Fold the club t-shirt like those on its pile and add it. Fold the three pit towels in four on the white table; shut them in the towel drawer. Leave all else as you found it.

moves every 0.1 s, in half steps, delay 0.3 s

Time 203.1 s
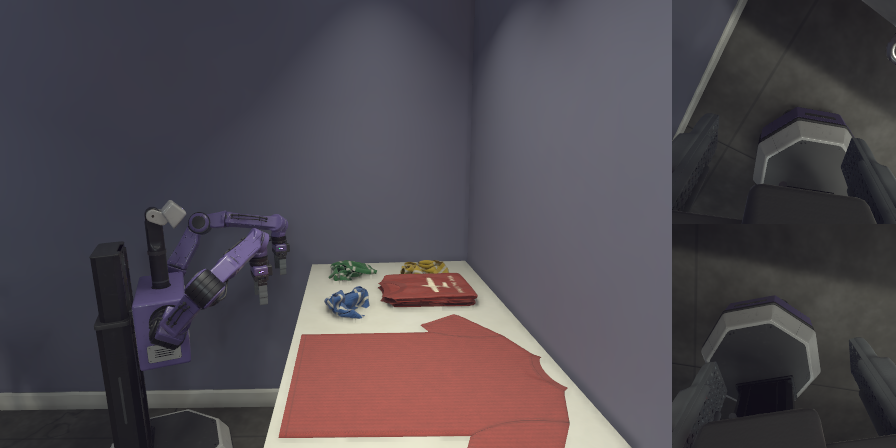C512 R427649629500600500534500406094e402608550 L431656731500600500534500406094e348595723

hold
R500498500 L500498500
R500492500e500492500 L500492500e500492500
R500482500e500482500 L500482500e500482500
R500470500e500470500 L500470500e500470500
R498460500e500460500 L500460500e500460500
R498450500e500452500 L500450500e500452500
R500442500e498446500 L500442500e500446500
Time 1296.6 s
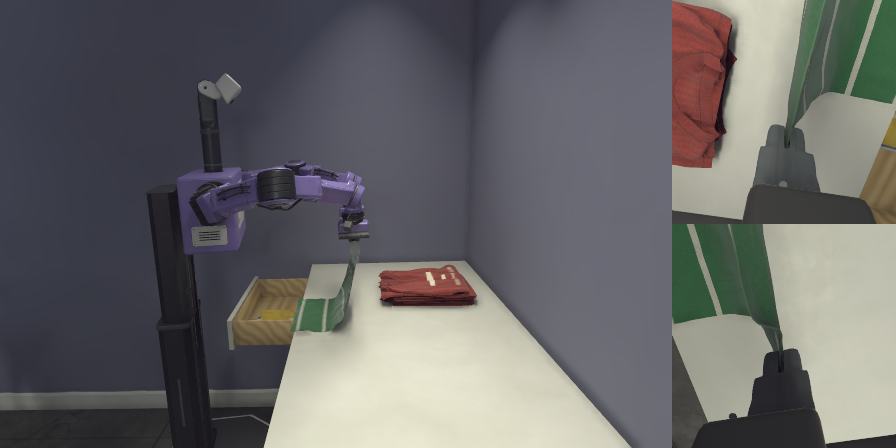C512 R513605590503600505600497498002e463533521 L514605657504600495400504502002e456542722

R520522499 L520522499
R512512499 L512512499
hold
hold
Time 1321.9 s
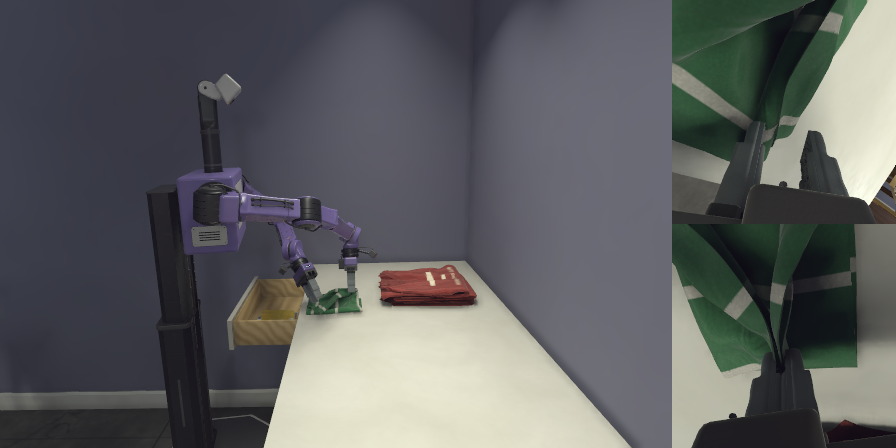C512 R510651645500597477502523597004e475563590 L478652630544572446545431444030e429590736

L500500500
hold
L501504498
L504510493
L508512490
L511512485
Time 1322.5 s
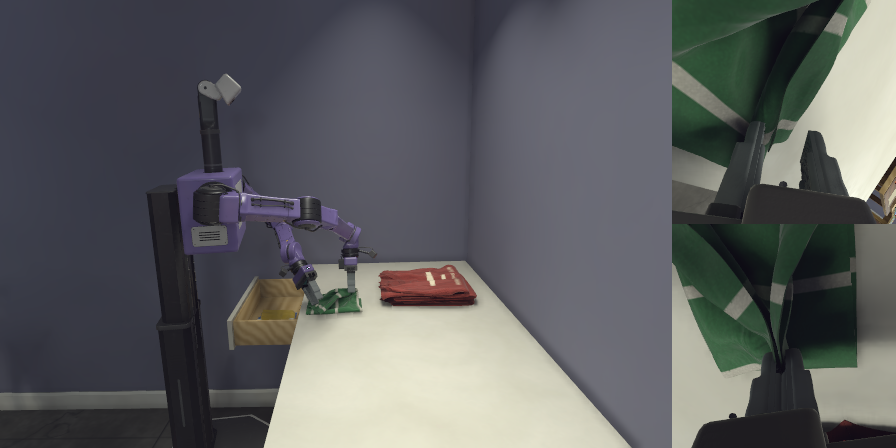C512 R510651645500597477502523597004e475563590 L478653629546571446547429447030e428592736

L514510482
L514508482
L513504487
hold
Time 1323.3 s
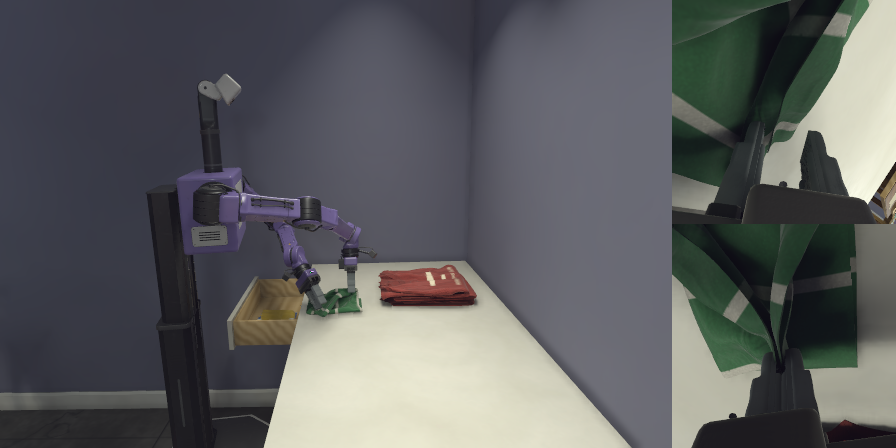C512 R510651645500597477502523597004e475563590 L482656625546571446547429447030e431594731

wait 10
L502502500507500504500
L501504498513500509503
L501506498521500518500
L501510498526500523500
L501510498531500526500
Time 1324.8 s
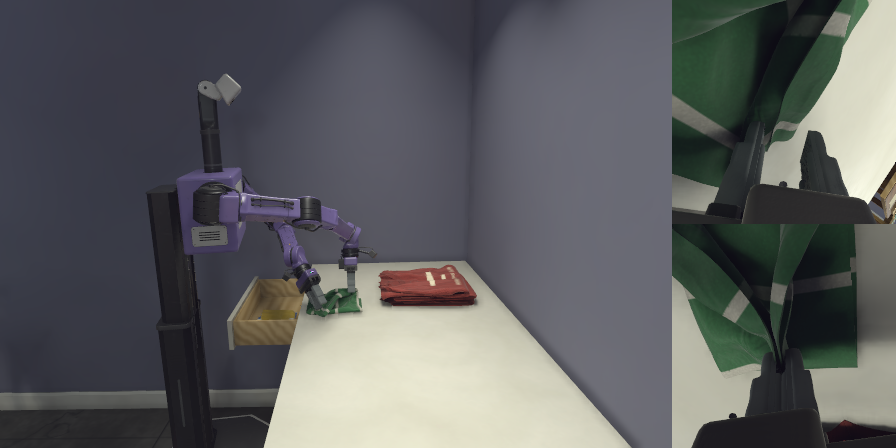C512 R510651645500597477502523597004e475563590 L482656625546571447547430446030e431594731

L501510498533500527500
L501508498534500529500
L501508498534500529504
L503508497532500529500e545486438
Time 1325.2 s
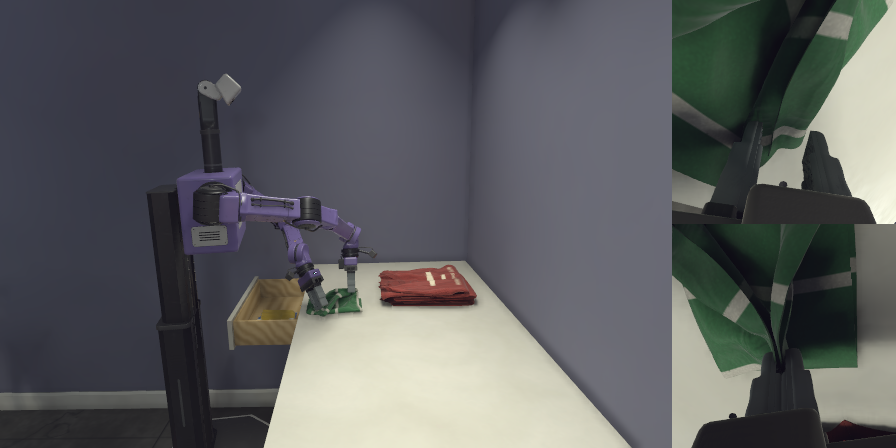C512 R510651645500597477502523597004e475563590 L482657625537582457554443438033e439591726

L503508495531500528500
L501504496526500523500
L501502496518500516500
L500502498511500510500
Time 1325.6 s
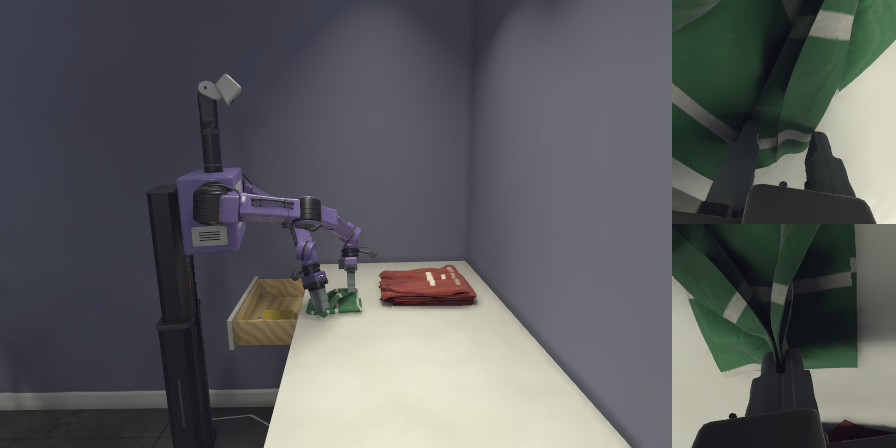C512 R510651645500597477502523597004e475563590 L483659625523594474562466429037e447587717

hold
hold
hold
hold
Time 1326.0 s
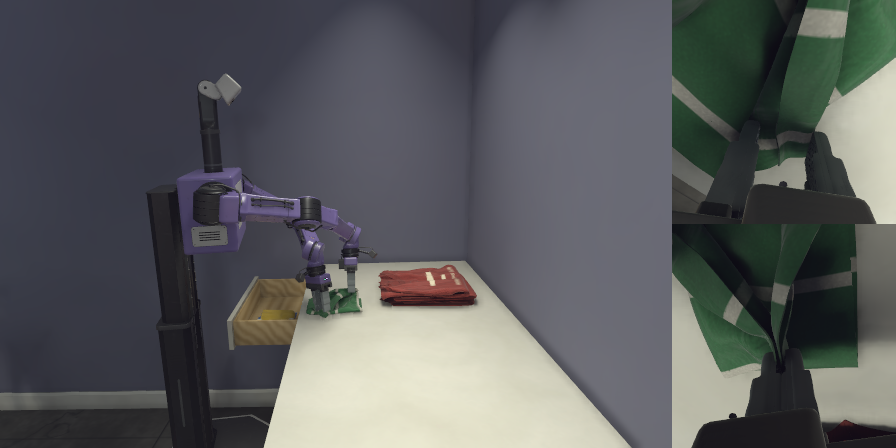C512 R510651645500597477502523597004e475563590 L483660624512598486565481426037e452586709

hold
L499500502500500500494
L495500505500500500490
L494500508500500500493
L494502508500500500490
L495502505
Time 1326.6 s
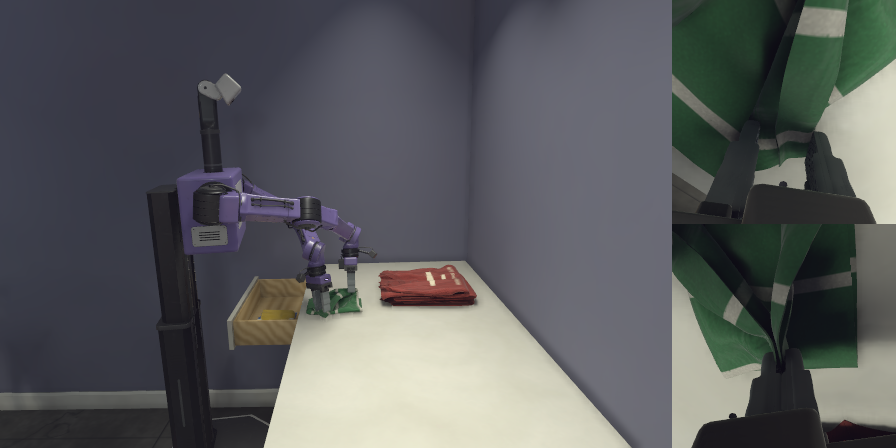C512 R510651645500597477502523597004e475563590 L483660624511598487565482426037e452586709

L495502505500500500496
L493500506
L493500506500500500496
L494500508
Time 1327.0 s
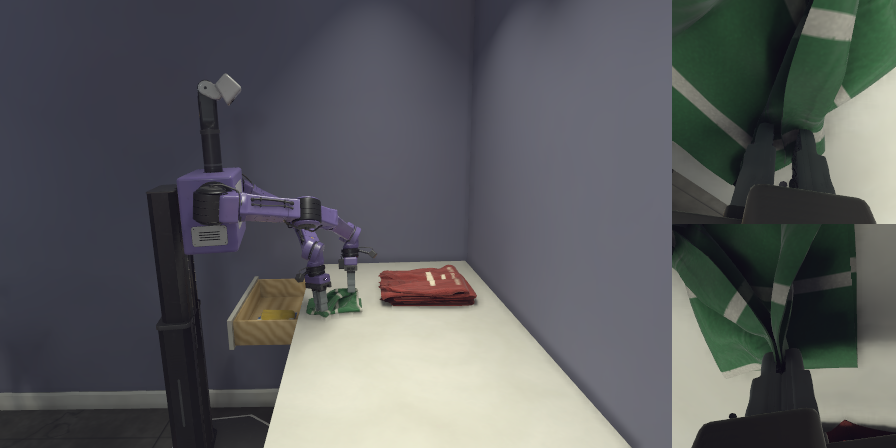C512 R510651645500597477502523597004e475563590 L482660625511598487565483426017e452585710

L496500507500500500495
L496500507
L495502505
hold
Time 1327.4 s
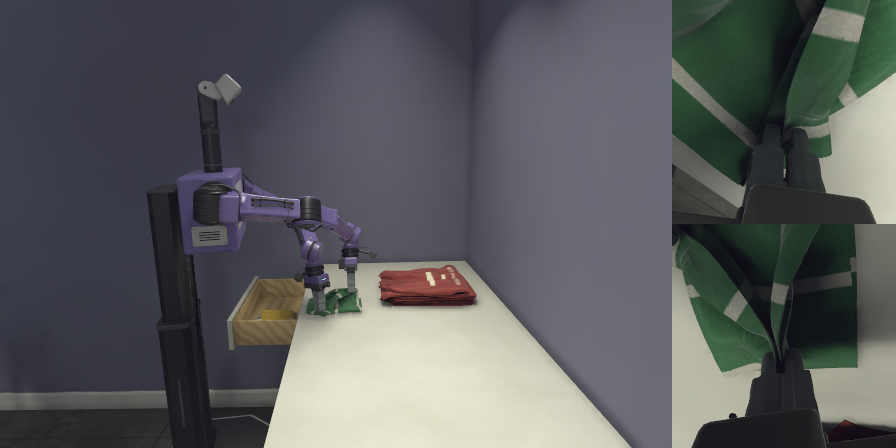C512 R510651645500597477502523597004e475563590 L481660626511598487565482426007e451585711

hold
hold
L500500500
hold
